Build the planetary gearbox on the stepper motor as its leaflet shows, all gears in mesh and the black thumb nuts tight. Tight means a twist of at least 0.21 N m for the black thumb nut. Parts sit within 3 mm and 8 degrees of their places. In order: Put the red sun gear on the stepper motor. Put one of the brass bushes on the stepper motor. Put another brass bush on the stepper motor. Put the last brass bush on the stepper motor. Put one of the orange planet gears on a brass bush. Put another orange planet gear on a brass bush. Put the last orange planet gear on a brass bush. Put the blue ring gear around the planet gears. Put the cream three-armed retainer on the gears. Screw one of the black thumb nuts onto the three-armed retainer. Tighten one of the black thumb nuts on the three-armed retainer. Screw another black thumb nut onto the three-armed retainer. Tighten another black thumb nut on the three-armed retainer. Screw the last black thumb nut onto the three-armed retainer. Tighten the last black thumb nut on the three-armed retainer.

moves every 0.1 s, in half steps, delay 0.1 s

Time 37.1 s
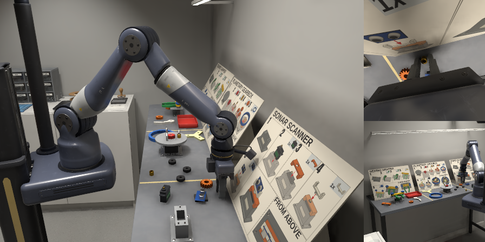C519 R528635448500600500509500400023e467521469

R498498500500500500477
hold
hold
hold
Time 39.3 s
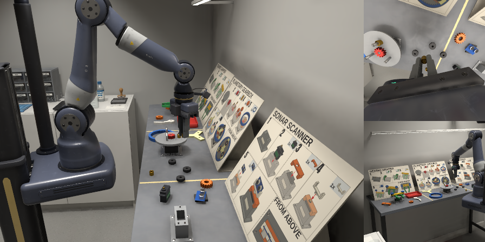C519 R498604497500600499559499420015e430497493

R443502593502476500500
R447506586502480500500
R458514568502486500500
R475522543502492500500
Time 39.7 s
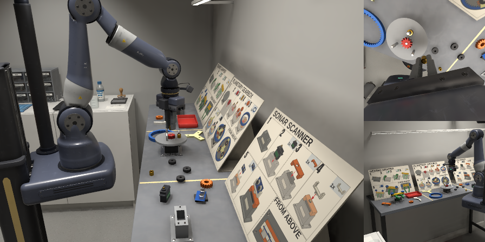C519 R486605517500600499573499431015e422495496

R489520520
R497514505
hold
R500502498
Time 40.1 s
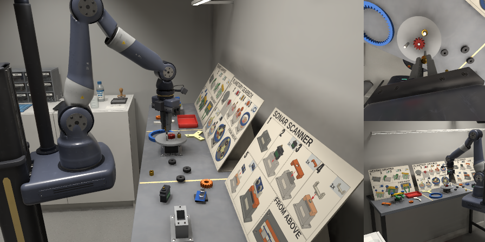C519 R482609523500600500575500434015e423495498

hold
hold
hold
hold
hold
R500500498
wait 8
R500500498
hold
R501502496
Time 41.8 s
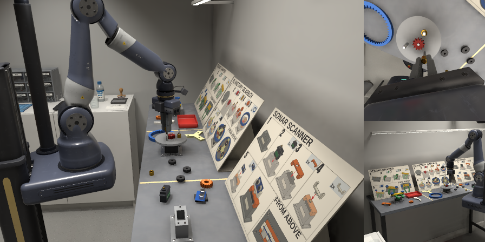C519 R483609523500600500575500434015e423495498

hold
R500504498
R500506500
R500510500
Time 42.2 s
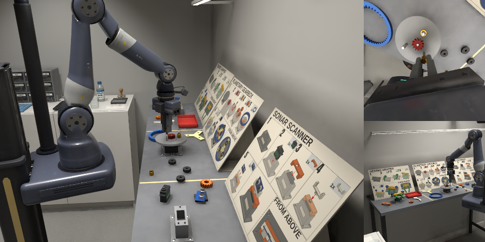C519 R483611523500600500575500434015e424496499

R499510498
R500512498
R500512500
R498512500
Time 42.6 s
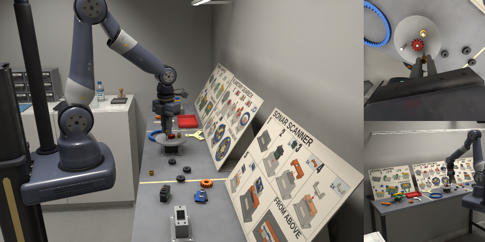C519 R483613522500600500575500434015e426496499

R500510498
R500510498
R500510500
R500510500
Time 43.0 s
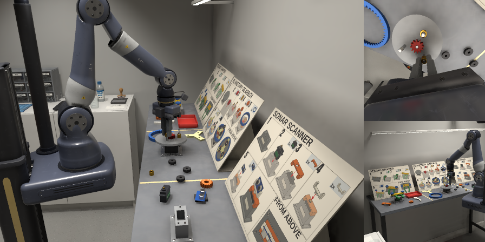C519 R483615522500600500575500434015e427497500

R500510498
R500512498
R500512500
R500510500
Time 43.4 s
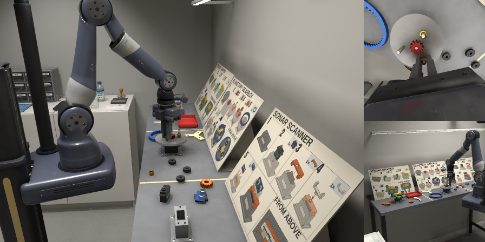C519 R483618523500600500575500434015e430497501

R500510498
R500510498
hold
hold
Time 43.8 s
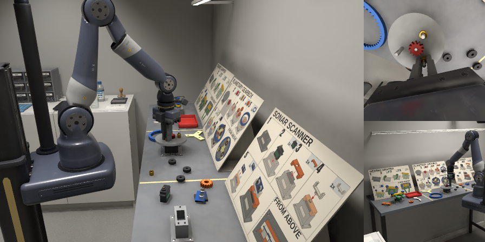C519 R483620522500600500575500434015e431498501

R500502500500500500510
R500502500500500500508
hold
hold
R499494498
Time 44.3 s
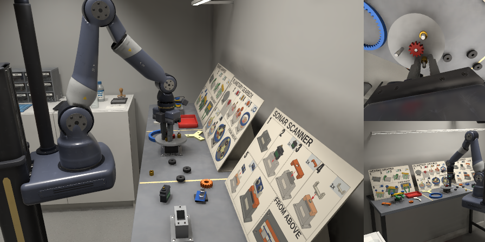C519 R483620523500600500575500434023e431498502

R499476498
R500458498
R500446498
R498446493500502500509
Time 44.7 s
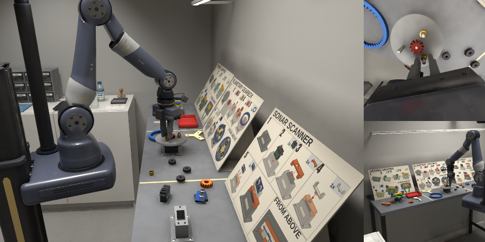C519 R483615522500600500575500434023e428497500

R490456473500510500500
R484470450500520500500
R478484432500528500500
R475496421500534502500
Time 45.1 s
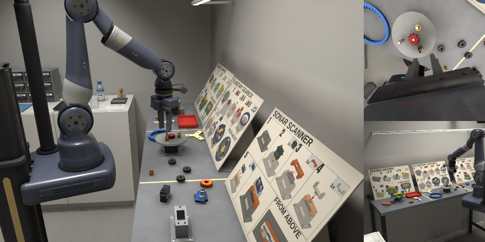C519 R481606517500600500570500428032e418494495

R474504417500536502500
R476510417498536500500
R475520419498534500500
R475530421498534500500
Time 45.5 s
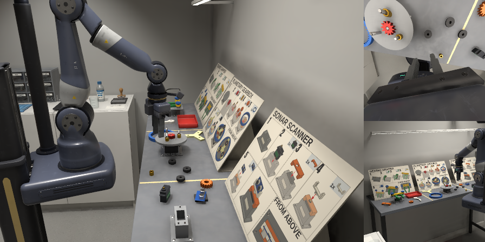C519 R475607498500600500546500411032e411493491

R479544431498536500500
R481558444500536500500
R488570460500534502500
R492572473498530501500
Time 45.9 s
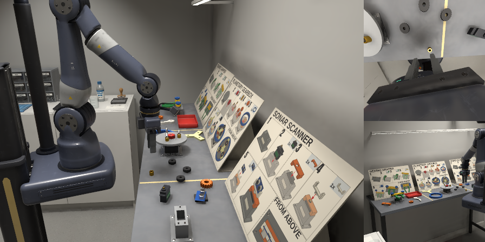C519 R471616485500600501524501403032e415494490

R497558487498518500500
R497540495498510500500
R498522500
R500512500
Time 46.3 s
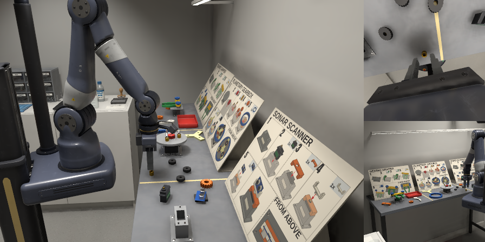C519 R470628481500600500509500400032e429496487

hold
hold
R500500500
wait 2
R500502500
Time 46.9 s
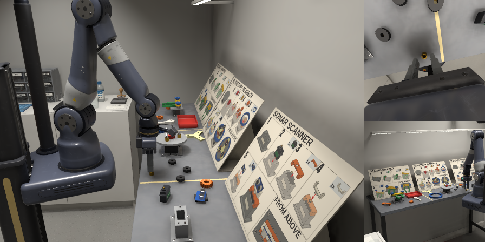C519 R470630481500600500509500400032e431497487

R500512500
R500522500500500500491
R500524500
R500518500
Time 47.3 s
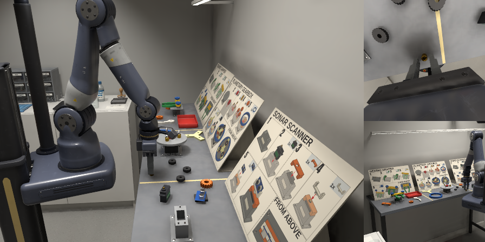C519 R470634481500600500509500400023e435499486

R500508500
hold
hold
R500500500500500498477
hold
